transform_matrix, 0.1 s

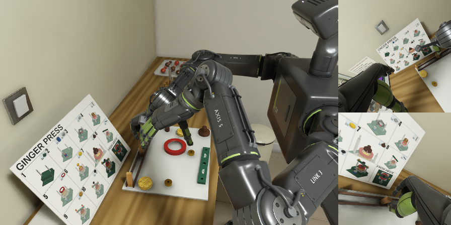R 588 -59 102, 0 0 -100, 90 -44 0, 11, tips 15 28 124, 15 66 126, 6 43 74, -10 40 66, -21 39 60. L 449 197 307, 0 0 -100, -100 0 0, 96, tips 15 12 123, 21 -106 124, 4 -106 125, -13 -107 122, -28 -104 102. Base. Camera 385 726 736, 9 -84 -54, -99 -11 -1
right matrix: 0.435 0.900 -0.005 0.588 0.900 -0.435 0.000 -0.059 -0.002 -0.004 -1.000 0.102; gripper: 0.011; thumb: 0.015 0.028 0.124; index: 0.015 0.066 0.126; middle: 0.006 0.043 0.074; ring: -0.010 0.040 0.066; little: -0.021 0.039 0.060
left matrix: 0.001 -1.000 -0.003 0.449 -1.000 -0.001 -0.002 0.197 0.002 0.003 -1.000 0.307; gripper: 0.096; thumb: 0.015 0.012 0.123; index: 0.021 -0.106 0.124; middle: 0.004 -0.106 0.125; ring: -0.013 -0.107 0.122; little: -0.028 -0.104 0.102
base: 0.000 0.000 0.000

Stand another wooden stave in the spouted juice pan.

right matrix: 0.434 0.901 -0.005 0.588 0.901 -0.434 0.000 -0.060 -0.002 -0.004 -1.000 0.102; thumb: 0.015 0.029 0.124; middle: 0.006 0.044 0.074; little: -0.021 0.039 0.059
left matrix: 0.001 -1.000 -0.003 0.449 -1.000 -0.001 0.000 0.197 0.000 0.003 -1.000 0.307
